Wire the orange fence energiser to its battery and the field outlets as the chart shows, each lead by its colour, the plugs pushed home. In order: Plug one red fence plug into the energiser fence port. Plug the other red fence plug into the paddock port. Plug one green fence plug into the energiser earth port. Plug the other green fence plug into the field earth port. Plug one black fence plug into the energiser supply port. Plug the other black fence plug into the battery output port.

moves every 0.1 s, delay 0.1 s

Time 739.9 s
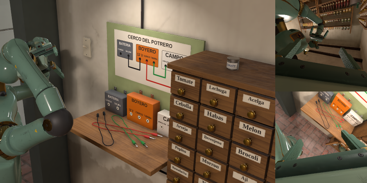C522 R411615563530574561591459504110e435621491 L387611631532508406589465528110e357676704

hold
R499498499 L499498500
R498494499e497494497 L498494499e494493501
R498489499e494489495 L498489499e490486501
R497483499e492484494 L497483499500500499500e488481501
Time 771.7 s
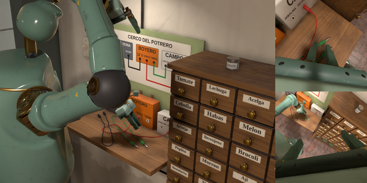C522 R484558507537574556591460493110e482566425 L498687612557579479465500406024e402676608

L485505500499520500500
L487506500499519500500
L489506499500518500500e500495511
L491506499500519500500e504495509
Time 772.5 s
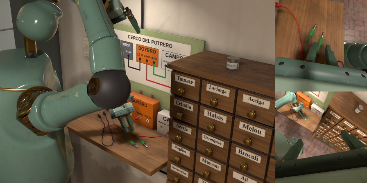C522 R484558507537574556591460493110e482566425 L489693611539579452422500437024e400671619

hold
L499500500
hold
L501503498
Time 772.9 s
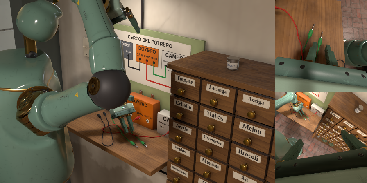C522 R484558507537574556591460493110e482566425 L489693611537579450419500441024e401671620

L505509494500501500500
L507515492
L507518492500501500500
L505519493500501500500
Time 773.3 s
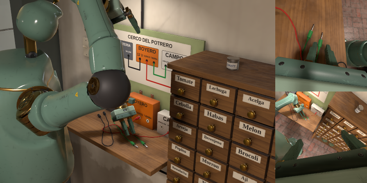C522 R484558507537574556591460493110e482566425 L491697609536579450419500441024e402672617

L503518495e504505488
L502515497500501500500e503504489
L501511498
L500506499
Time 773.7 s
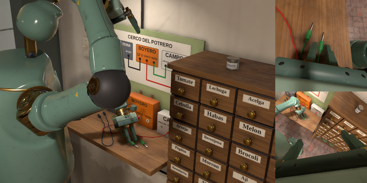C522 R484558507537574556591460493110e482566425 L492704607535579449418500443024e404674613

hold
hold
L500500500501500500476
hold
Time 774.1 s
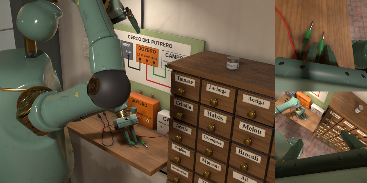C522 R484558507537574556591460493110e482566425 L493706607535579449418500443024e404674612

hold
hold
L500499500
L500494500
L500488501500499500500
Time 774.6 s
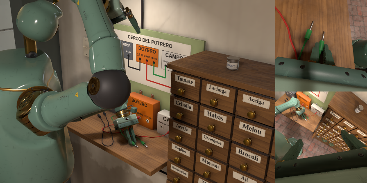C522 R484558507537574556591460493110e482566425 L493706607535579450418500443012e405674612

L500485502500495500500
L501484503499490500500
L502485505500485500500
L502486506500482500500e491505493
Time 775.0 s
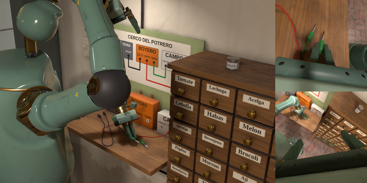C522 R484558507537574556591460493110e482566425 L493700608540579453424500435012e403673613

L502487507500480500500e491506490
L502489507500480500500e492505489
L503490508501480500500e494504489
L502491509501481500500e495504489
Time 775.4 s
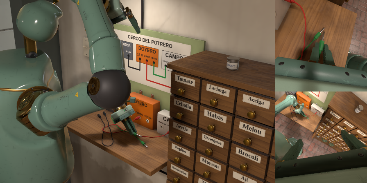C522 R484558507537574556591460493110e482566425 L494694611552579467446500416012e400675610

L503492510500480499500e497505488
L503494511500480500500e498505487
L503495511500480500500e500504486
L503495511501480500500e502503485
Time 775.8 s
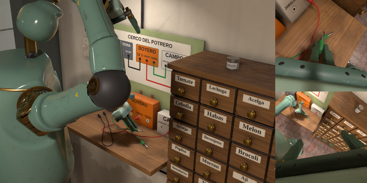C522 R484558507537574556591460493110e482566425 L495691615559579483472500404012e398677605

L503497511501480500500e503503484
L503498512501480500500e504503484
L503499512501481500500e506503484
L503500511501481500500
